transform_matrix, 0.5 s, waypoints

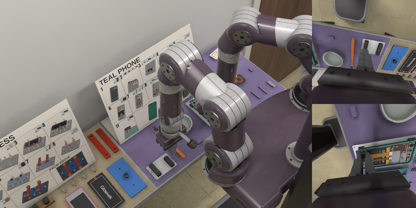R 287 -40 37, 0 -1 -100, 100 0 0, 12. L 286 202 92, 1 0 -100, 1 100 0, 0. Base. Camera -296 679 1401, 48 -35 -81, -63 -77 -4
right matrix: -0.005 1.000 -0.004 0.287 1.000 0.005 -0.014 -0.040 -0.014 -0.004 -1.000 0.037; gripper: 0.012
left matrix: -1.000 0.008 0.005 0.286 0.008 1.000 0.001 0.202 -0.005 0.001 -1.000 0.092; gripper: 0.000
base: 0.000 0.000 0.000

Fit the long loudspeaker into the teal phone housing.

right matrix: 0.000 1.000 0.000 0.287 1.000 0.000 -0.003 -0.039 -0.003 0.000 -1.000 0.036; gripper: 0.009
left matrix: -1.000 0.008 0.005 0.286 0.008 1.000 0.003 0.201 -0.005 0.003 -1.000 0.092
